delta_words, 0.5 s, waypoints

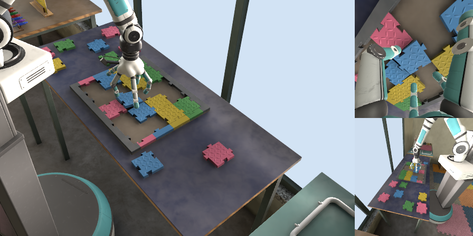R -152 871 1043, -6 100 -4, 83 7 56, 98, tips 0 -57 147, 113 -36 129, 33 46 146, -34 46 147, -112 -37 130. Base. Camera 938, 2 70 71, 100 -3 0

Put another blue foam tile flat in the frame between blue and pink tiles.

R left 3 down 21 away 2 tipnear 4 tipleft 2 close 1t500500500i500500500m500500500r501500500l499499499
